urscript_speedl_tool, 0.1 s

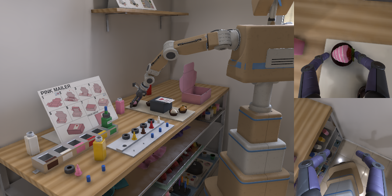R 820 423 1760, -3 87 50, 97 14 -17, 67, tips 0 -42 146, 0 41 147. L -98 552 1561, -46 86 23, 44 0 90, 62, tips 0 35 146, 0 -44 147. Base. Camera 578, 0 31 95, 100 1 0

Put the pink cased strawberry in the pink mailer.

speedl(in_tool([0.000, 0.000, 0.000, 0.00, 0.00, 0.00]), a=5) # right
rq_move(120) # right
set_thumb([0.000, 0.000, 0.000]) # right
set_index([0.000, 0.000, 0.000]) # right
speedl(in_tool([0.000, 0.000, 0.000, 0.00, 0.00, 0.00]), a=5) # left
rq_move(136) # left
set_thumb([0.000, -0.014, 0.000]) # left
set_index([0.000, 0.000, 0.000]) # left
set_base([0.000, 0.000, 0.00])
